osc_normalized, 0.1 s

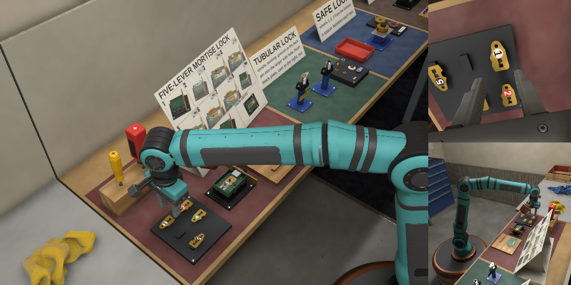R 688 314 76, 0 0 -100, 100 -5 0, 38. Base. Camera 143 780 1014, 45 -55 -70, -79 -62 -3

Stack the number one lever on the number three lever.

[0.004, 0.011, -0.036, 0.000, 0.000, 0.000, 0.31, 0.000, 0.000, 0.000]
